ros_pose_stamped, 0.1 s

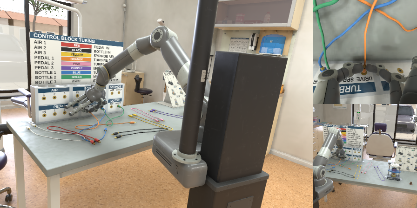R 740 316 887, 36 25 -90, -37 92 11, 5, tips 0 -16 157, 30 126 156, 0 12 161, -30 126 156. Base. Camera -573 540 1283, 87 -44 -24, -43 -90 10
pose: {position: {x: 0.7399, y: 0.3158, z: 0.8868}, orientation: {x: -0.171, y: 0.959, z: 0.096, w: 0.203}}
gripper: {position: 0.0048}
thumb: {thumb_x: 0.0000, thumb_y: -0.0159, thumb_z: 0.1575}
index: {index_x: 0.0303, index_y: 0.1256, index_z: 0.1560}
middle: {middle_x: 0.0000, middle_y: 0.0122, middle_z: 0.1610}
ring: {ring_x: -0.0303, ring_y: 0.1263, ring_z: 0.1555}
base: {forward: 0.0000, left: 0.0000, turn_left: 0.000}

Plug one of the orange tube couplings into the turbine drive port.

pose: {position: {x: 0.7502, y: 0.3186, z: 0.8877}, orientation: {x: -0.172, y: 0.959, z: 0.096, w: 0.204}}
gripper: {position: 0.0000}
thumb: {thumb_x: 0.0000, thumb_y: -0.0012, thumb_z: 0.1485}
index: {index_x: 0.0303, index_y: 0.1258, index_z: 0.1558}
middle: {middle_x: 0.0000, middle_y: -0.0129, middle_z: 0.1433}
ring: {ring_x: -0.0303, ring_y: 0.1258, ring_z: 0.1550}
base: {forward: 0.0001, left: 0.0000, turn_left: 0.000}
